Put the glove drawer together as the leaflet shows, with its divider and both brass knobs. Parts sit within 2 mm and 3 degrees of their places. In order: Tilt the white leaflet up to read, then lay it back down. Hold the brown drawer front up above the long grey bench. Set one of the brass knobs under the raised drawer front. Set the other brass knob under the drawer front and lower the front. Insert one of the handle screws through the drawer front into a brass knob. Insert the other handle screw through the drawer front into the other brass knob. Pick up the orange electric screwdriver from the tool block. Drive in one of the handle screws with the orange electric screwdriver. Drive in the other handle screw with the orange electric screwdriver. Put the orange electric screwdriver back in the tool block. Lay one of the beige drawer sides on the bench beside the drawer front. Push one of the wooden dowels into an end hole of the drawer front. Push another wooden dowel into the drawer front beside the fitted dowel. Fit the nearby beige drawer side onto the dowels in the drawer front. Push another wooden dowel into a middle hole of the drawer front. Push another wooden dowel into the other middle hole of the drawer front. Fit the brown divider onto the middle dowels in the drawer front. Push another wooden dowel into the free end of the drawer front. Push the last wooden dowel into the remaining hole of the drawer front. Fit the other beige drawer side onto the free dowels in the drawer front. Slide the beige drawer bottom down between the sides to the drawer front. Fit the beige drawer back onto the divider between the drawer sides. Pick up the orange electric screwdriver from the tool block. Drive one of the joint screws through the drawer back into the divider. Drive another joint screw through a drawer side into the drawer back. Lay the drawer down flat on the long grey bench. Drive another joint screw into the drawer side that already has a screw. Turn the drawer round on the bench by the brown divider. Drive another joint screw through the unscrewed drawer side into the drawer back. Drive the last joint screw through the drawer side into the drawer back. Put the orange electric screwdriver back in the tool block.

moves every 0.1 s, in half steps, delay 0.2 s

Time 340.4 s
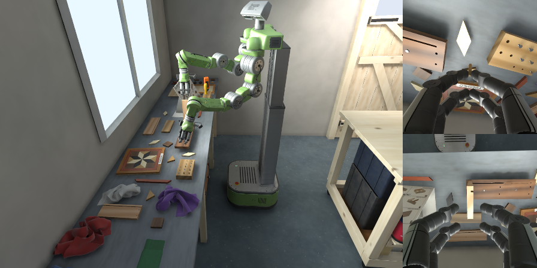C531 R465653651500600500490500400034t519475647i518525646m482524646r482475647e529608690 L462695561465594498511502401002t518508646i518490647m482493646r482506646e545651605

L498498615504560499500i500508497
L499500616504560499500
L501502617504562499500
L506510620501562501500
L510516619500558506500
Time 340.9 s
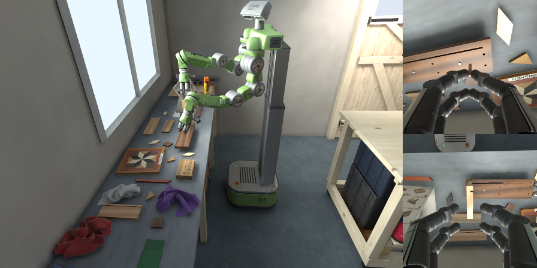C531 R465653651500600500490500400034t519475647i518525646m482524646r482475647e529608690 L461695590471594517459504409001t518508647i518491647m482494646r482506646e547652612

L512520607500550508500t500495498m500505498r500495498
L512524582500538508500t500494498
L508532550500522506500t500495498i500507497
L505532526500510503500m500504498r500496498
L503520509500504500500t500496498i500506497m500503498r500497498
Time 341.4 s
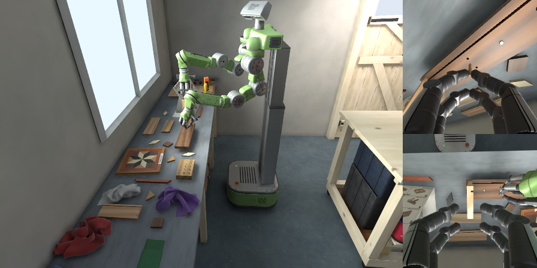C531 R465653651500600500490500400034t519475647i518525646m482524646r482475647e529608690 L463700616476593528424500435001t518508647i518491647m482494646r482506646e551656620

L503506503
hold
Li500506498
hold
hold
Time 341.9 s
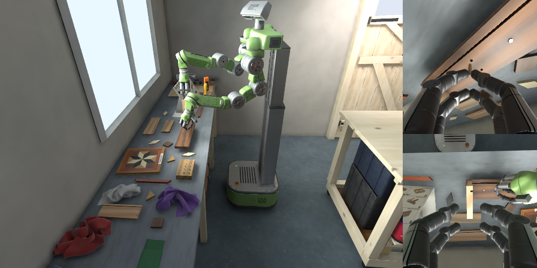C531 R465653651500600500490500400034t519475647i518525646m482524646r482475647e529608690 L463704618477593528422500437002t518508647i518490647m482493645r482506646e552658621

L500502500
L500508500
L500512500
L500512500
L500508500
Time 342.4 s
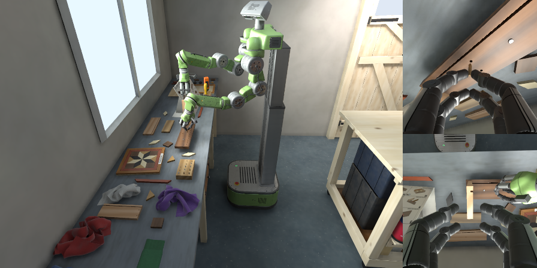C531 R465653651500600500490500400034t519475647i518525646m482524646r482475647e529608690 L463705618477593528422500437002t518508647i518490647m482493645r482506645e551658621

hold
hold
L503500503
L503504503
L503506503
L501506501
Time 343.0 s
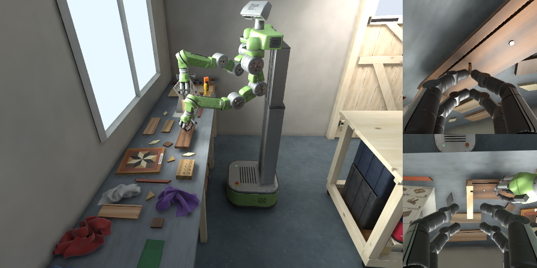C531 R465653651500600500490500400034t519475647i518525646m482524646r482475647e529608690 L463707618477593528422500437002t518508647i518490647m482493645r482506645e551659621

hold
hold
hold
L504504502
L504508502
